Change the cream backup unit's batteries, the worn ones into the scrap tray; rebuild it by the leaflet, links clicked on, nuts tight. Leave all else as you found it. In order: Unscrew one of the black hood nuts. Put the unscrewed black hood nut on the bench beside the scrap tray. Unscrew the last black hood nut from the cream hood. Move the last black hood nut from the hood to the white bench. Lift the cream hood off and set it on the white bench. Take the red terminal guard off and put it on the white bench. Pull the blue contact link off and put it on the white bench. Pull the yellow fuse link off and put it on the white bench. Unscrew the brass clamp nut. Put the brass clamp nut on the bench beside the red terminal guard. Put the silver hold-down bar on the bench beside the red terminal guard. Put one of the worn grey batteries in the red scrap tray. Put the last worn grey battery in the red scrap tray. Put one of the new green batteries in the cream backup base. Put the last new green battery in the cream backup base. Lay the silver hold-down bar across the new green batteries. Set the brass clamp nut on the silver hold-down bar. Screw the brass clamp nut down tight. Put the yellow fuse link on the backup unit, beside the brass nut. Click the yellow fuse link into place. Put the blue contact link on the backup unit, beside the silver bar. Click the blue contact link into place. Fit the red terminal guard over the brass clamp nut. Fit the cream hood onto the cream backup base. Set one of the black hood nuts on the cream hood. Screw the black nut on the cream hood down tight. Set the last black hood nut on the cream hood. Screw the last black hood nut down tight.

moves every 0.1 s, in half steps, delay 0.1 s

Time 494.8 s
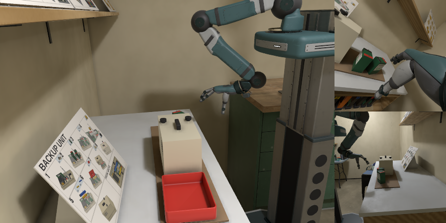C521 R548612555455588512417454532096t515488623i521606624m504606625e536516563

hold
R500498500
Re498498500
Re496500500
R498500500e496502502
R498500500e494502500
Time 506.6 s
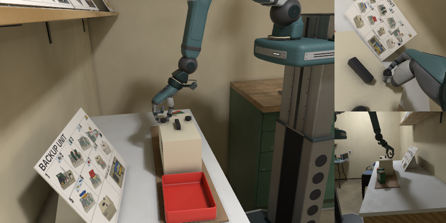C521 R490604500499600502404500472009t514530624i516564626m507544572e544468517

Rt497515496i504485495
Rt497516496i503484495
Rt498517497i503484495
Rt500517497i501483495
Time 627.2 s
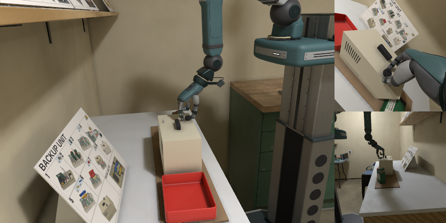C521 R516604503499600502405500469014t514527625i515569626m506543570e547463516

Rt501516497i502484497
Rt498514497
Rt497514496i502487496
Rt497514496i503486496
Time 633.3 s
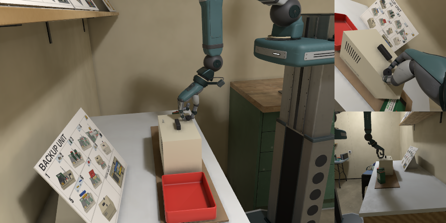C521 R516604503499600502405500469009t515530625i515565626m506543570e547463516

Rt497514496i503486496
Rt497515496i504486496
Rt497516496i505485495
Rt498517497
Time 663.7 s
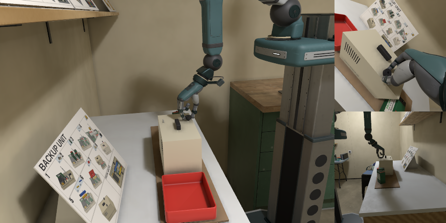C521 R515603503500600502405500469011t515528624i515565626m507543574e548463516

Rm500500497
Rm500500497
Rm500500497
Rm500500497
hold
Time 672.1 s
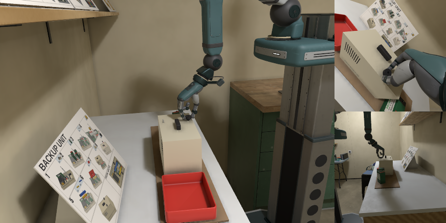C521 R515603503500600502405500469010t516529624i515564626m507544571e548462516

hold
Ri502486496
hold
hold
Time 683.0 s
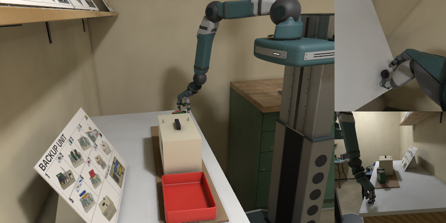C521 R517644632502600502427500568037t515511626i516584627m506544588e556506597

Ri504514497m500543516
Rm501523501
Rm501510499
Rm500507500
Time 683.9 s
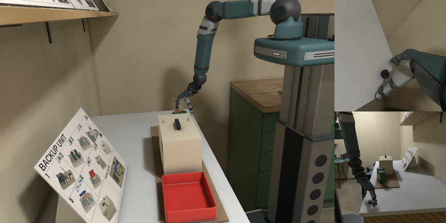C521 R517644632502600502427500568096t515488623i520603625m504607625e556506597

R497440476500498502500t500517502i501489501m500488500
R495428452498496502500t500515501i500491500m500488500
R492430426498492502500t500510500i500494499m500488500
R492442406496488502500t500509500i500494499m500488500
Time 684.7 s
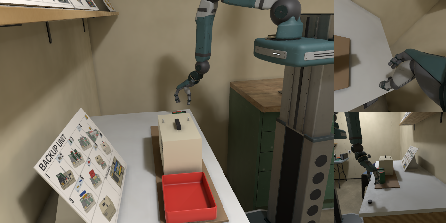C521 R515623608499600500420499561053t515514625i521583626m504581625e551483585

R488470388494484502500t500502500i500489500m500495500
R488472386494482502500t500504500i500493500m500496500
R488470386496480502500t500502499i500497499
R488470386496480502500t501507498i500496498m500496499
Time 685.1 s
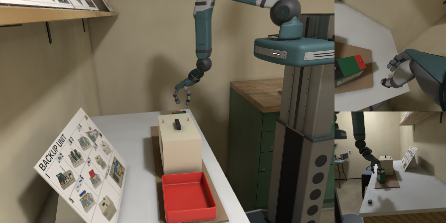C521 R513616586497600497414499551036t515520625i521571626m504572625e547476573

R488470386494480502500t500502500i500499500m500499500
R488470386494478502500
R486470386496478502500
R488470384494478502500m500501500
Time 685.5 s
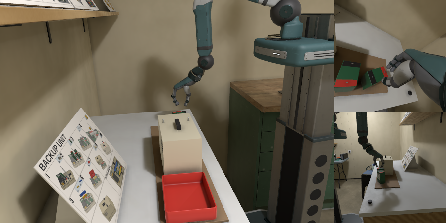C521 R510610563496600494407499537030t515524624i521569625m504569625e544470558

R488470384494478500500
R490470384494476500500
R490470386494476500500
R490468386494476500500
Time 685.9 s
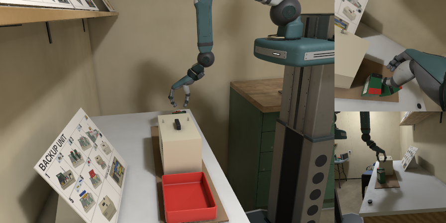C521 R508604541497599490402499522031t515524625i521569626m504570625e544464543

R488468386494478500500
R490470384494478500500
R490470384494478500500
R490472386494480500500
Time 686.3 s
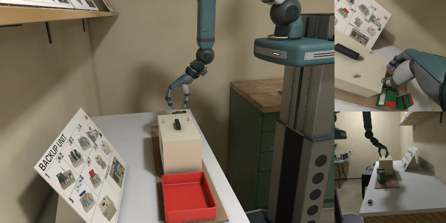C521 R506597518499599487400499506031t515524625i521569626m504570625e548458529

R490478388494480500500
R492488398496482500500
R494504424496488498500
R497516454498494498500
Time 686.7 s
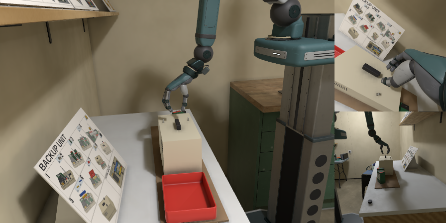C521 R504593497501599484400499492031t515524625i521569626m504570625e552456517

R500516478498498500500
hold
hold
hold
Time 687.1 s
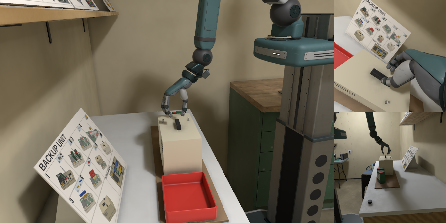C521 R503595491502598483401500489031t515524625i521569626m504570625e551459514

hold
hold
hold
R502508500
R504520500502498500500
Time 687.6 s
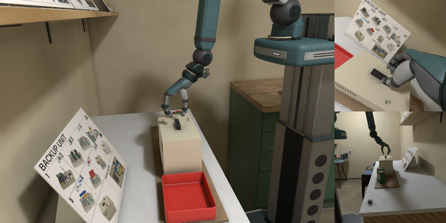C521 R504595490502598482401500489031t515524625i521569626m504570625e551459514

R504530500
R500534500
R500530500
R500524500
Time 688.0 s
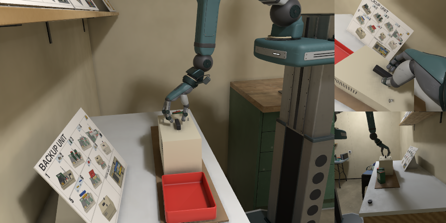C521 R504601490502599483401500488031t515524625i521569626m504570625e548463512

hold
R500506500
hold
hold
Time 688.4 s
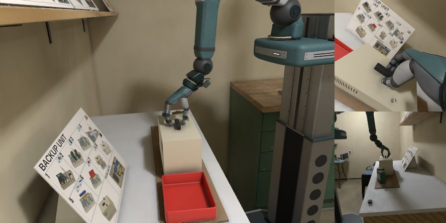C521 R504604490502599483401500488031t515524625i521569626m504570625e547466512

Rt500506500i500494500m500495500
hold
Rt500506500i500494500m500495500
Rt500505500i500494500m500495500
Rt500505500i500494500m500495500
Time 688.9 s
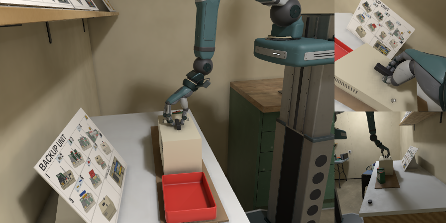C521 R504604490502599483401500488020t515529625i521564626m504565625e547466512

Rt500505500i500494500m500495500
Ri500499500m500495500
Rt500505498i500495498m500499499
R502500500t501512496i500490496m500497498
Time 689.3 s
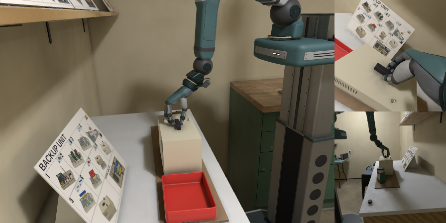C521 R504604490502599483401500488013t515533625i521561626m504561626e547466512

Rt502519493i499486495m500495497
Rt502521492i499485494m500494497
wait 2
R500478500
R500456500
R500424500
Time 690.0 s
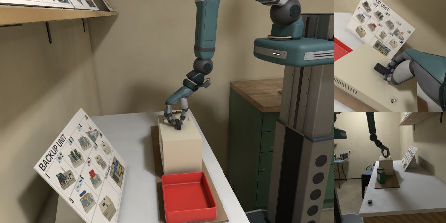C521 R504603490502599483401500488011t515534624i522559626m504560625e547465512

R502400500
R500382500
R500380500
R500378502
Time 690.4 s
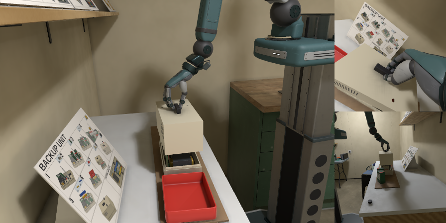C521 R504585490502599483401500488011t515534624i522559626m504561625e558450516

R496380504500502500500
R476388517500506500500
R455408533500510500500
R429448554500516500500
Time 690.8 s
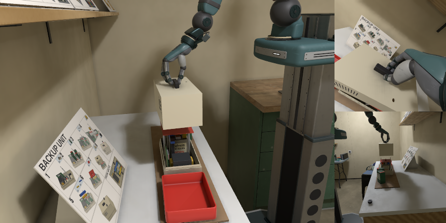C521 R503561492501599483401499490011t514534624i522559626m504561625e575436522

R413488566500520498500
R408520572500520498500
R408536572500518500500
R411548570500516502500
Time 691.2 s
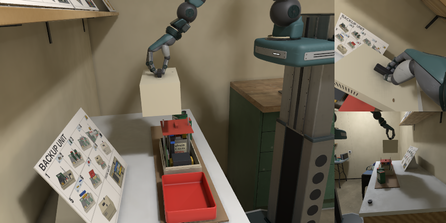C521 R487556503500598483400501502011t514534624i522559626m504561625e571437527

R415554570500514502500
R415558570500514502500
R415558568500514502500
R417562566500512502500t504520493m500493497
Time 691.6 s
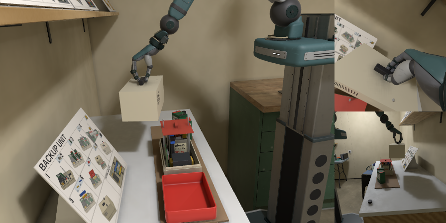C521 R469567516499599483401501513011t514534624i522559626m504561625e556449531

R421566564500512502500
R427574562500510502500
R431580559500510502500
R437588551500508502500
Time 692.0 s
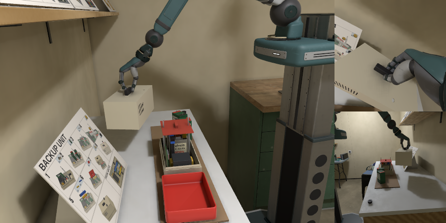C521 R453581529497599483402501522011t515534624i522559626m504560625e543465536

R445596545500506502500
R459600535500504502500
R471598527500504504500
R484578514
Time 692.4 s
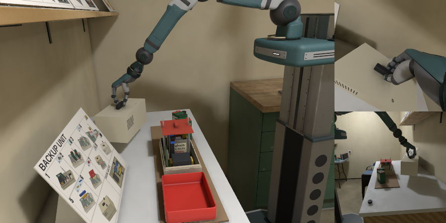C521 R441600538497599483404501526011t515534624i522559626m504560625e534486540

R494556506
R498526502
hold
R502498502
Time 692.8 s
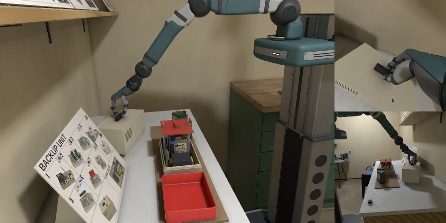C521 R439613539495598483404500527011t515534624i522559626m504560625e532498541

hold
hold
hold
hold
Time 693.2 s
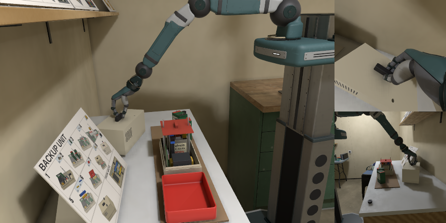C521 R439613540495598483404500527011t515534624i522559626m504560625e532498541

R500506498
R498516498
R500522498
R500520498
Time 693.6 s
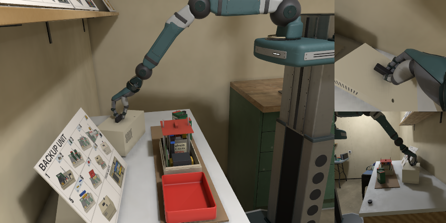C521 R439615539495598483404500527011t515534624i522559626m504560625e531500541

R502512500
hold
hold
R500498500
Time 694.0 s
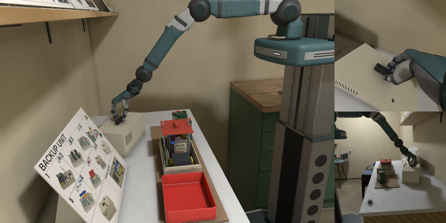C521 R439617539495598483404499527011t515534624i522559625m504560625e531503541

hold
hold
hold
R500498500
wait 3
Rt503519493i498486495m501494498
R500500500t501509497i499493498m500497499
Rt500499500i501500500m499500500
Rt500498500i501502500m500502500
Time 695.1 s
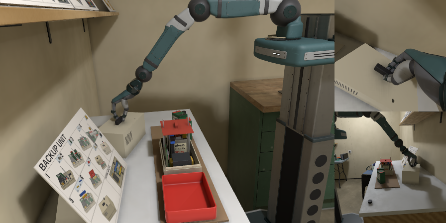C521 R439617539495598483404500527012t515533624i521559626m504560625e531503540

Rt500496500i501504500m500505500
Rt500491500i500511500m500511500
Rm500507500
Ri499506500
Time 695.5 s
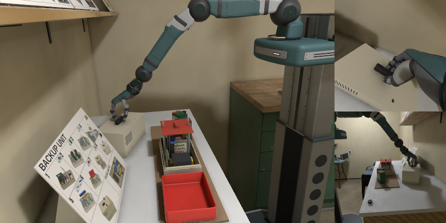C521 R439617539495598483404500527026t515526625i522567626m504568625e531503541

Rt500499500
hold
Ri500499500
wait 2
R500484500
R502468498t500501500i500498500
